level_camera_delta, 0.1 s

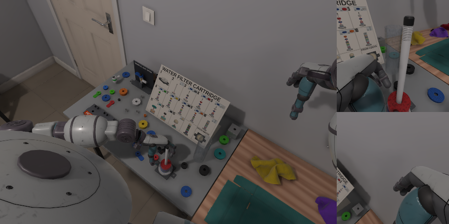R 425 497 437, 0 100 0, 31 0 95, 119, tips 21 -14 152, 30 130 154, 6 130 155. L 24 974 423, 28 84 -46, -85 0 -52, 36, tips 23 -19 139, 23 -97 141, 9 -56 82. Base. Camera 1063, 4 81 59, 100 -4 0

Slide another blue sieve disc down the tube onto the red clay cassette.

R500500500 L500453501500502501502t498501503i499499502m500500507 B500500500
